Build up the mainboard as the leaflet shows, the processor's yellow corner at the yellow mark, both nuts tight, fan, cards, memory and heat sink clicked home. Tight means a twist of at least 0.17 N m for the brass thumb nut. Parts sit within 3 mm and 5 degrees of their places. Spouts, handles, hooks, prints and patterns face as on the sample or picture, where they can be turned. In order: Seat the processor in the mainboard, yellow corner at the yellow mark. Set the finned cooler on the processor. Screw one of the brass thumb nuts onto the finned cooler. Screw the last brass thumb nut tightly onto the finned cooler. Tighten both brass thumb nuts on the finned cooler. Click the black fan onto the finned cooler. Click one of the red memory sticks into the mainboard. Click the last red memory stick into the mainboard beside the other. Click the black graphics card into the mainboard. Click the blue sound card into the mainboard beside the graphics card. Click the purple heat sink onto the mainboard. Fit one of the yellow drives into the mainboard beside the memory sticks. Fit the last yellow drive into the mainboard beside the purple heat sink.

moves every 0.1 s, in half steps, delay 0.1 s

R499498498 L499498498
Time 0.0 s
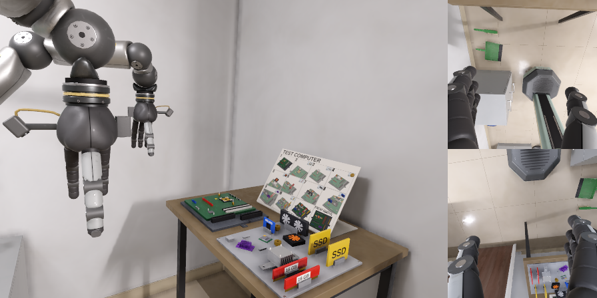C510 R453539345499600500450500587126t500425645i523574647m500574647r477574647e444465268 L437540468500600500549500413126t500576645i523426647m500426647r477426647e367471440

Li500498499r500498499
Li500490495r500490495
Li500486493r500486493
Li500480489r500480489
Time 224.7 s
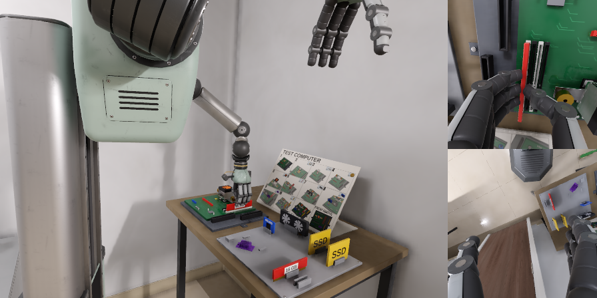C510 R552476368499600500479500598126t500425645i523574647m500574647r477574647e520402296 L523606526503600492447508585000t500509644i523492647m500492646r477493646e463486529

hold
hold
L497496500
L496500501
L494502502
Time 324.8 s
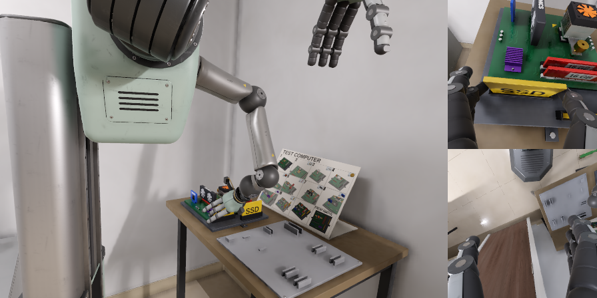C510 R552476367499600500479500598126t500425645i523574647m500574647r477574647e520402296 L506608503464567565584494553111t500567646i523417643m500438647r477418643e525497490

Lt500504499i500487491m500497500r500485490
Lt500503499i500489492r500490492
Li500492494
Lt500503499r500497497
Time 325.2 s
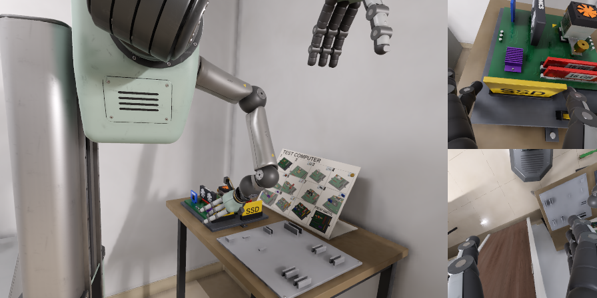C510 R552476367499600500479500598126t500425645i523574647m500574647r477574647e520402296 L506608503464567565584494553122t500572645i523401632m500432647r477401632e525497490

Li500498498r500497498
Lt500502500
L500498500i500498498r500496496
Lt500501500i500497497r500498498
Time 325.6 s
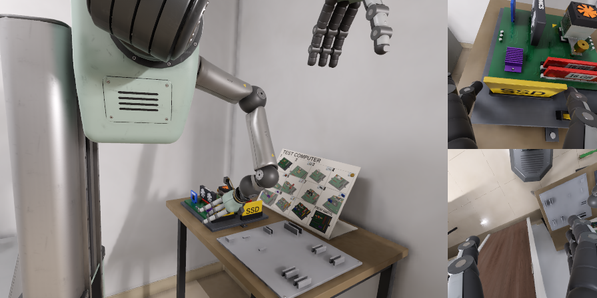C510 R552476367499600500479500598126t500425645i523574647m500574647r477574647e520402296 L506608503464567565584494553124t500574645i523400631m500432647r477399631e525497490

hold
hold
L495496496t500499500
L492494496
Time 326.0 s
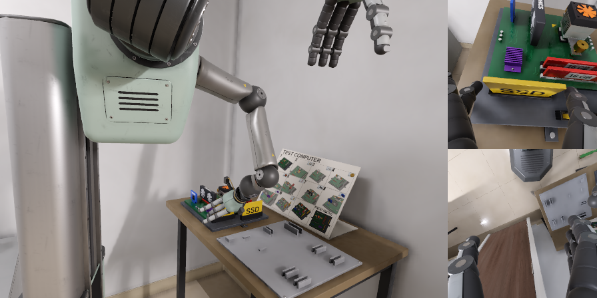C510 R552476367499600500479500598126t500425645i523574647m500574647r477574647e520402296 L506608503464567565584494553124t500574645i523399631m500432647r477398629e525496490

L492484496t500499500
L496472498499500498500t500498500
L497456500494500495500t500498500
L496442501487500493500t500497500
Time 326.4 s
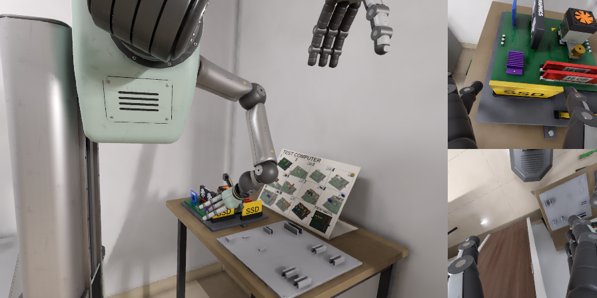C510 R552476367499600500479500598126t500425645i523574647m500574647r477574647e520402296 L505602503465569563584493553122t500572645i523399631m500432647r477398629e524491493

L495430496481500489500
L494426489479500486500t500498500
L492424481476500486500
L491428472473500485500
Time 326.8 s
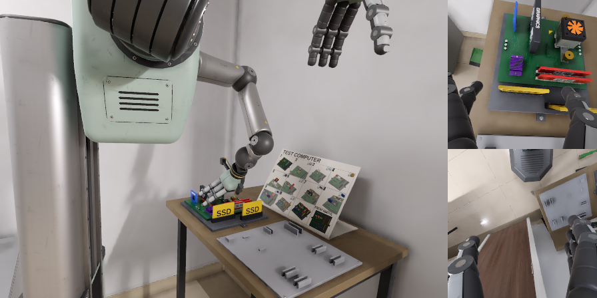C510 R552476367499600500479500598126t500425645i523574647m500574647r477574647e520402296 L504587500473581552584494554119t500569645i523399631m500432647r477398629e513474508

L491430466475500484500e427432556
L491440469479500486500
L494456476483500491500
L496474485489500496500
